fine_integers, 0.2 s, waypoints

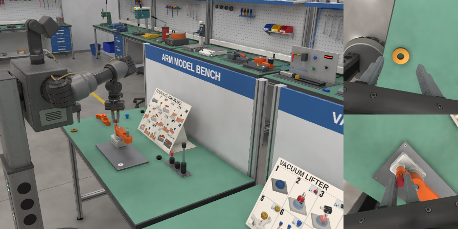R 457 77 153, 0 0 -100, 79 -61 0, 15. L 305 415 65, 0 0 -100, 100 0 0, 66. Base. Camera -312 -1655 907, 52 77 -36, 83 -56 0
45740,7659,15297,28163,13918,-50,1467,30528,41466,6534,22211,22206,14,6554,0,0,0

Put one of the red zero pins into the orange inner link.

45741,7685,14129,28190,13922,-17,14,30512,41481,6528,22186,22211,38,6554,-1,0,1
